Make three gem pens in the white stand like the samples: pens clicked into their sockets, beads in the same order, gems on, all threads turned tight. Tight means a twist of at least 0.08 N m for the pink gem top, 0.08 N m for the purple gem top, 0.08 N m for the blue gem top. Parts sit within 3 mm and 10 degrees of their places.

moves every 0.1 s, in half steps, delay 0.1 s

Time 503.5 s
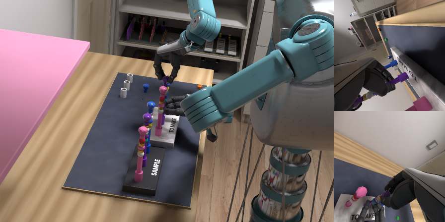C529 R517684634500600500416500554020t515528624i521562625m504563626e540617689 L519713635408537512487501401005t512463623i518443625m504443626e537660544

R503500501500386500500t500493500i500508500m500507500e533468595
R503500501499386498500t500494500
R503500501499386498500t500498500i500505500e543474584
R503500501499386498500
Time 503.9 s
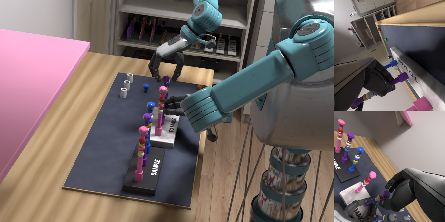C529 R517684634501600501403501475033t515522624i521570626m504570626e546610707 L519713635408537512487501401005t512463623i518443625m504443626e537660544

R500500500498400501500e527456534
R498500501496428502500
R498498501497450499500
R500500500499458498500
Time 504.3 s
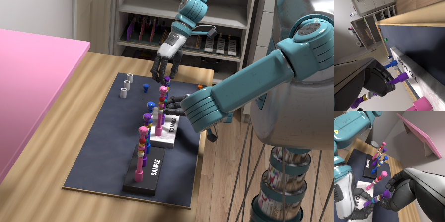C529 R518684634500600500437500423032t515523624i521570626m504571626e552602714 L519713635408537512487501401005t512463623i518443625m504443626e538660544

R498500501500460500500e496462474
R496500502500460500500e499494492
R498500501500454500500 Le498504501
R500502500500448500500e499590535
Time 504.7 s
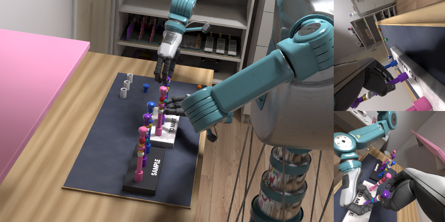C529 R517684634500600500462500407032t515523624i521570626m504571626e551596711 L519713635408537512487501401005t512463623i518443625m504443626e537660544

R500496500500446500500e503598533
R503502503500446500500e499592513
R499500503500428500500
R499504503500406500500
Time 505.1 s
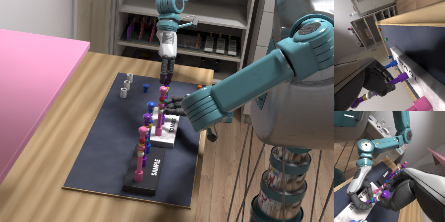C529 R517684635500600500501500400032t515523624i521570626m504571626e551614716 L519713635408537512487501401005t512463623i518443625m504443626e537659544

R500502500500390500500
R500500500500386500500e458520409
R500500500500386500500
R498500501501386502500e467498394
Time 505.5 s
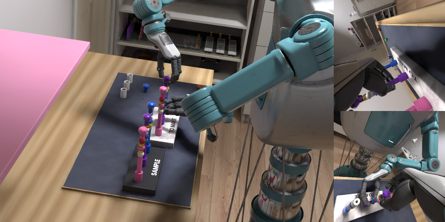C529 R518684635500600499571499430032t515523624i521570626m504571626e545623703 L519713635408537512487501401005t512463623i518443625m504443626e538660544

R498502501503386501500e475486391
R496500502503388503500
R496500502503420503500
R497500503503462501500
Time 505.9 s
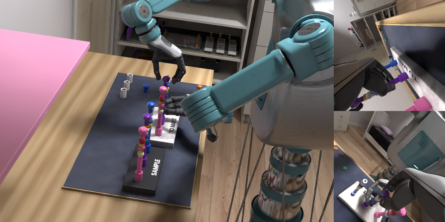C529 R518684634501600499600499501032t515523624i521570626m504571626e539622682 L519713635408537512487501401005t512463623i518443625m504443626e537660544

hold
hold
hold
hold
hold
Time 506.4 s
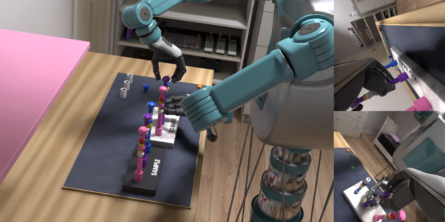C529 R517684635501600500599500510032t515523624i521570626m504571626e539622679 L519713635408537512487501401005t512463623i518443625m504443626e537660544

hold
R498502501
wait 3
Rt500505500i500495500m500495500
Rt500506500i500494500m500494500
Rt500506500i500494500m500494500
Rt500505500i500494500m500494500
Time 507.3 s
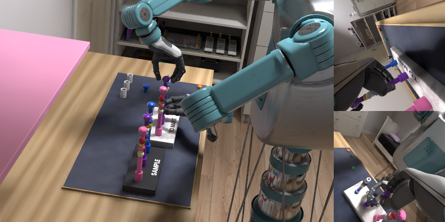C529 R517684635500600500600500510026t515526624i521567626m504567626e539622679 L519713635408537512487501401005t512463623i518443625m504443626e537660544

Rt500504500i500494500m500494500
Rt500504500i500494500m500494500
Rt500502499i500498499m501499499
Rt500506498i499496498m501498498
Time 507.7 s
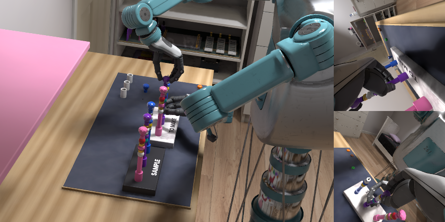C529 R517684635500600500600500510017t515529625i522561626m504561627e539622679 L519713635408537512487501401005t512463623i518443625m504443626e537660544

R500500500501514502500t500509497i499496498
R500500500501554502500t500508498e501496539
R500500500500592500500t501508498i500494499m500496499
R500500500500610500500e518500596
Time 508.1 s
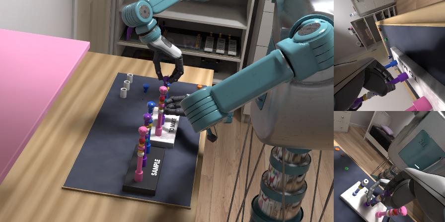C529 R517684635499600501599501484016t515531624i521562625m504563626e539622682 L519713635408537512487501401005t512463623i518443625m504443626e537660544

R499500498498614501500
R499500498498614501500e534490605
R499500498497614499500
R499500498498612501500e542470586
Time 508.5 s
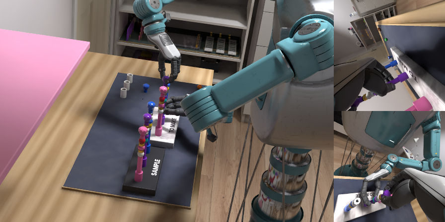C529 R518684635500600501556501417016t516531624i522561626m504562626e544621703 L519713635408537512487501401005t512463623i518443625m504443626e537660544

R497500499498604501500e535452564
R497500499498584501500e523438536
R497500499498564501500
R497500499500554500500
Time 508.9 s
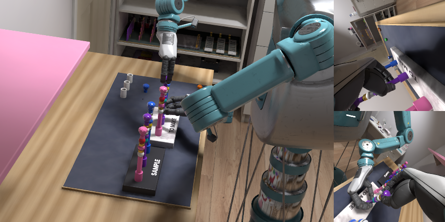C529 R518684634500600501491501400016t516530624i522561626m504562626e551612716 L519713635408537512487501401005t512463623i518443625m504443626e537660544

R497500499500552500500
R498500501500550500500
R500500500499546498500e501482497
R499502498499546498500e504528516
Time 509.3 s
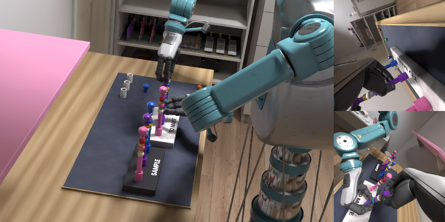C529 R518684634500600501456501410016t516530624i522561626m504562626e552599713 L519713635408537512487501401005t512463623i518443625m504443626e538660544

R498500501500548500500
R496500502501548502500
R496502500500568500500
R496500500500594500500
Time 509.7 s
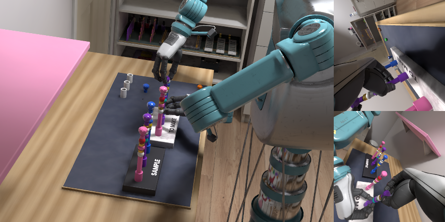C529 R517684634500600501428501431016t516530624i522561626m504562626e552606716 L519713635408537512487501401005t512463623i518443625m504443626e537660544

R496500500501610502500
R496500500501614502500e459530426
R496500502501614502500
R496500502501614502500e465530404
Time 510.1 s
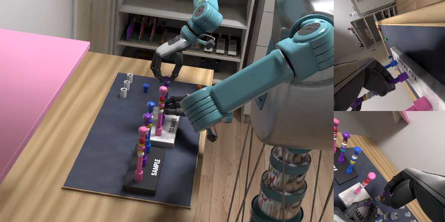C529 R517684634501600500400501502016t515530624i522560626m504561626e546615707 L519713635408537512487501401005t512463623i518443625m504443626e537660544

R496500502500614500500e472528406
R497500503502612499500e479510407
R499500503502578499500
R500500500502534499500
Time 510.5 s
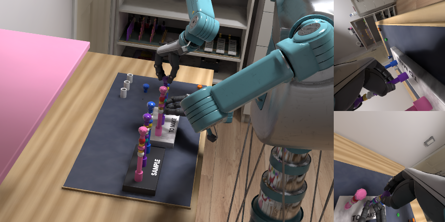C529 R517684634500600500431500572016t515530624i522560626m504561626e540620688 L519713635408537512487501401005t512463623i518443625m504443626e537660544

hold
hold
R498500501500498500500t502508499i499497499m500498499
R498500501500488500500t501503499i500499499m500499499e500488506
R498500501500452500500t500499500i500501500m500501500
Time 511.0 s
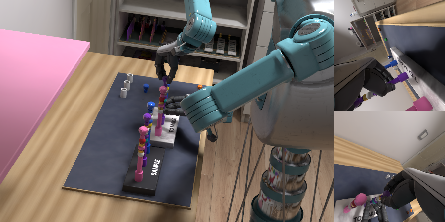C529 R517684634500600500436500577016t515530624i521560626m504561626e539620685 L519713635408537512487501401005t512463623i518443625m504443626e537660544

R500500500500412500500
R503500501500392500500t499499500i500502500m500502500e520464580
R503500501500388500500t499498500i500503500m500503500
R501500502500386500500t499496500i500505500m500506500e538470597
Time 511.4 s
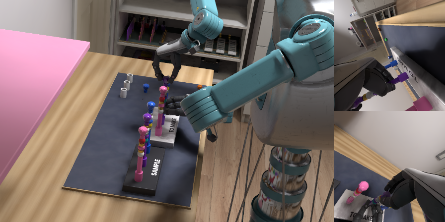C529 R517684634500600500406500534019t516527625i521562626m504563626e541614695 L519713635408537512487501401005t512463623i518443625m504443626e537660544

R500500500499386498500t500493500i500508500m500507500
R502500499499386498500t500495500e541468574
R503500501499390498500t500499500
R501500502498414501500e519454520
